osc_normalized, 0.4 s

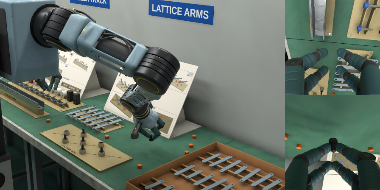R 432 -202 71, 61 21 -77, -32 95 0, 3, tips 18 -8 131, 19 11 132, -19 5 130, -19 -7 130. L 326 335 131, 1 -14 -99, 100 9 0, 14, tips 19 15 131, 19 -15 131, -19 -15 131, -19 15 131. Base. Camera -491 -1167 662, 63 70 -32, 74 -67 1

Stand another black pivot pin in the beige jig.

[-0.382, 0.400, 0.035, 0.000, 0.006, 0.039, 1.00, 0.000, 0.000, 0.000, 0.000, 0.000, 0.000, 0.000, 0.000, 0.000, 0.000, 0.000, 0.000, 0.001, 0.002, -0.001, 0.000, 0.000, 0.000, 0.73, 0.000, 0.000, 0.000, 0.000, 0.000, 0.000, 0.000, 0.000, 0.000, 0.000, 0.000, 0.000, 0.000, 0.000, 0.000]
